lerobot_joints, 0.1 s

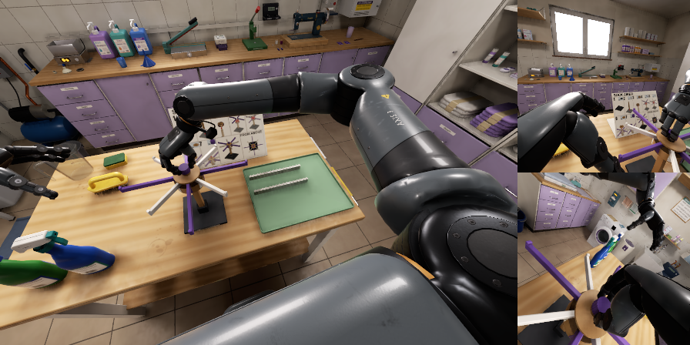R joints 84 42 -78 95 111 -51 -34, 541 68 283, 1 0 -100, -9 100 0, 22, tips 15 26 123, 25 65 125, 6 65 124, -13 41 62. L joints -6 72 17 114 107 -52 18, 538 332 378, 7 -69 -72, -99 7 -15, 96, tips 17 13 122, 29 -106 123, 6 -107 125, -18 -107 121. Torso joints 847. Base. Head -20 52. Camera 121 -27 716, 58 -21 -78, -34 -94 0
{"right_j1.pos": 84.3, "right_j2.pos": 42.2, "right_j3.pos": -78.4, "right_j4.pos": 94.7, "right_j5.pos": 111.4, "right_j6.pos": -51.4, "right_j7.pos": -34.5, "right_grip.pos": 23, "right_thumb_x.pos": 14.7, "right_thumb_y.pos": 26.1, "right_thumb_z.pos": 123.2, "right_index_x.pos": 25.1, "right_index_y.pos": 64.9, "right_index_z.pos": 124.7, "right_middle_x.pos": 5.6, "right_middle_y.pos": 65.0, "right_middle_z.pos": 124.2, "right_ring_x.pos": -13.2, "right_ring_y.pos": 40.5, "right_ring_z.pos": 61.5, "left_j1.pos": -6.2, "left_j2.pos": 71.9, "left_j3.pos": 17.2, "left_j4.pos": 113.7, "left_j5.pos": 107.0, "left_j6.pos": -52.1, "left_j7.pos": 18.1, "left_grip.pos": 100, "left_thumb_x.pos": 16.9, "left_thumb_y.pos": 12.6, "left_thumb_z.pos": 122.0, "left_index_x.pos": 29.1, "left_index_y.pos": -106.0, "left_index_z.pos": 123.5, "left_middle_x.pos": 5.6, "left_middle_y.pos": -106.9, "left_middle_z.pos": 124.6, "left_ring_x.pos": -18.0, "left_ring_y.pos": -107.0, "left_ring_z.pos": 121.0, "t1.pos": 847.4, "forward.pos": 0.0, "left.pos": 0.0, "turn_left.pos": 0.0, "pan.pos": -20.0, "tilt.pos": 51.6}

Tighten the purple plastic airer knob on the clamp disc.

{"right_j1.pos": 92.0, "right_j2.pos": 47.2, "right_j3.pos": -90.7, "right_j4.pos": 105.2, "right_j5.pos": 96.9, "right_j6.pos": -36.3, "right_j7.pos": -1.7, "right_grip.pos": 8, "right_thumb_x.pos": 21.1, "right_thumb_y.pos": 59.0, "right_thumb_z.pos": 109.9, "right_index_x.pos": 23.2, "right_index_y.pos": 46.1, "right_index_z.pos": 117.8, "right_middle_x.pos": 5.6, "right_middle_y.pos": 49.1, "right_middle_z.pos": 117.3, "right_ring_x.pos": -13.2, "right_ring_y.pos": 40.6, "right_ring_z.pos": 60.4, "left_j1.pos": -6.1, "left_j2.pos": 71.9, "left_j3.pos": 17.1, "left_j4.pos": 113.6, "left_j5.pos": 107.0, "left_j6.pos": -52.1, "left_j7.pos": 18.1, "left_grip.pos": 100, "left_thumb_x.pos": 16.8, "left_thumb_y.pos": 12.6, "left_thumb_z.pos": 122.0, "left_index_x.pos": 29.1, "left_index_y.pos": -105.9, "left_index_z.pos": 123.5, "left_middle_x.pos": 5.6, "left_middle_y.pos": -106.9, "left_middle_z.pos": 124.6, "left_ring_x.pos": -18.0, "left_ring_y.pos": -107.0, "left_ring_z.pos": 121.0, "t1.pos": 846.9, "forward.pos": 0.2, "left.pos": 0.0, "turn_left.pos": 0.0, "pan.pos": -20.0, "tilt.pos": 51.5}
